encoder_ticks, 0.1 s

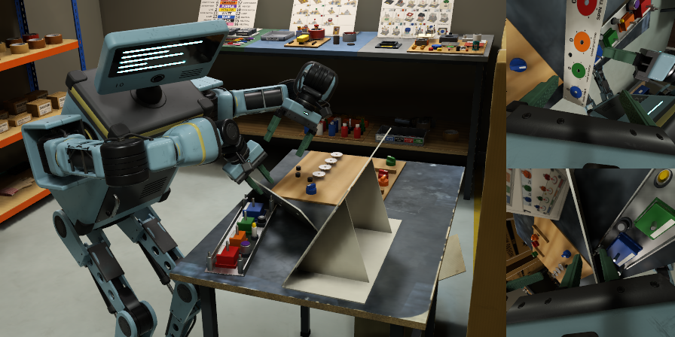R joints 136 10 -94 109 -99 54 -58, 439 141 107, 18 54 -82, -25 -78 -57, 32. L joints 121 66 -62 112 -53 96 -147, 421 252 187, -20 -51 -84, -31 -78 55, 110. Torso joints 265. Base. Camera 1480 -999 776, -64 67 -37, 74 67 -4
3598,2161,982,3284,926,2667,1391,32,3424,2794,1338,3321,1444,3139,374,110,265,0,0,2048

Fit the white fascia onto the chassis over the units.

3592,2158,977,3281,908,2658,1400,32,3424,2795,1338,3321,1444,3139,374,110,265,0,0,2048
